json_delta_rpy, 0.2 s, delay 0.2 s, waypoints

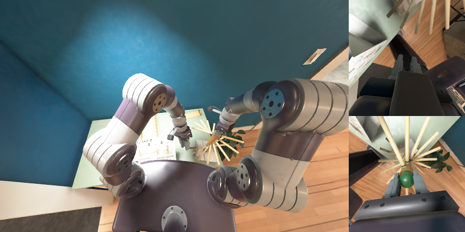R 331 -216 344, 0 1 -100, 89 -46 -1, 35. L 252 -39 293, -42 -25 -87, -55 -69 47, 24. Base. Camera 13 4 930, 57 4 -82, 8 -100 0

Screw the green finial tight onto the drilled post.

{"right": {"position": {"x": -0.3, "y": 0.4, "z": 0.0}, "rotation": {"roll": 0.1, "pitch": 0.1, "yaw": -0.2}, "grip": 0.61}, "left": {"position": {"x": 0.2, "y": 0.1, "z": 0.0}, "rotation": {"roll": 0.2, "pitch": 0.1, "yaw": -0.2}}, "base": {"forward": 0.2, "left": -0.2, "turn_left": 0.0}}
